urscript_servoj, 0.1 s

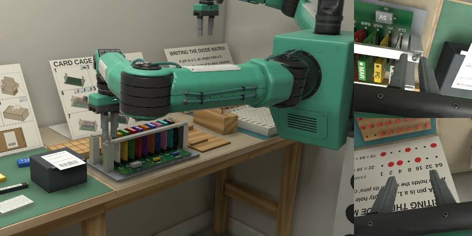R joints 122 40 -112 68 -68 100 -143, 683 -361 347, -1 0 -100, 21 98 -1, 50. L joints 98 73 -97 112 -88 89 -154, 513 414 128, 1 0 -100, 22 98 1, 18. Torso joints 565. Base. Camera -333 1298 549, 54 -79 -29, -82 -58 3
servoj([2.1370, 0.7064, -1.9472, 1.1831, -1.1864, 1.7412, -2.5005]) # right
rq_move(138) # right
servoj([1.7113, 1.2749, -1.7011, 1.9475, -1.5416, 1.5544, -2.6915]) # left
rq_move(214) # left
set_torso([0.565])
set_base([0.000, 0.000, 0.0000])

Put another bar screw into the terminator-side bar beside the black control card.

servoj([2.1325, 0.7087, -1.9484, 1.1875, -1.1881, 1.7351, -2.4994]) # right
servoj([1.7070, 1.2236, -1.6822, 1.9612, -1.5317, 1.5646, -2.6263]) # left
rq_move(207) # left
set_torso([0.569])
set_base([0.000, 0.000, 0.0003])
